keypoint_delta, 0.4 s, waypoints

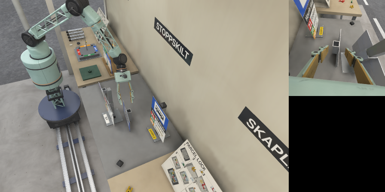R -94 1198 1023, 17 77 -62, -96 -2 -28, 76. Base. Camera 1379, 3 74 67, 100 -4 0

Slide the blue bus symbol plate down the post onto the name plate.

R517565444505498500506500497 B500500500
